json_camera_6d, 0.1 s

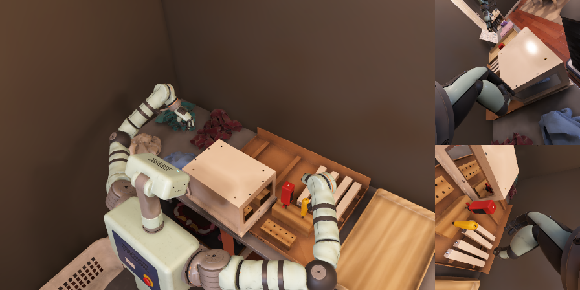R 368 160 1296, 53 41 74, -52 -54 66, 42, tips 13 13 104, 18 68 105, 3 68 105. L -139 -73 1584, 9 72 69, -89 -25 38, 0, tips 18 -37 67, 15 -40 104, 5 -37 62. Base. Camera 1373, -9 -72 -69
{"right": {"position": [0.368, 0.160, 1.296], "rotation": [-0.673, 0.737, 0.067, -0.521, -0.536, 0.664], "gripper": 0.042, "thumb": [0.013, 0.013, 0.104], "index": [0.018, 0.068, 0.105], "middle": [0.003, 0.068, 0.105]}, "left": {"position": [-0.139, -0.073, 1.584], "rotation": [-0.450, 0.649, -0.614, -0.888, -0.254, 0.383], "gripper": 0.000, "thumb": [0.018, -0.037, 0.067], "index": [0.015, -0.040, 0.104], "middle": [0.005, -0.037, 0.062]}, "base": [0.000, 0.000, 0.000]}

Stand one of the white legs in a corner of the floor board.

{"right": {"position": [0.389, 0.142, 1.288], "rotation": [-0.725, 0.688, 0.018, -0.491, -0.535, 0.688], "gripper": 0.046, "thumb": [0.013, 0.010, 0.105], "index": [0.018, 0.069, 0.105], "middle": [0.003, 0.068, 0.105]}, "left": {"position": [-0.139, -0.073, 1.585], "rotation": [-0.450, 0.649, -0.614, -0.888, -0.254, 0.383], "gripper": 0.000, "thumb": [0.018, -0.037, 0.067], "index": [0.015, -0.039, 0.105], "middle": [0.004, -0.036, 0.062]}, "base": [0.000, 0.000, 0.000]}
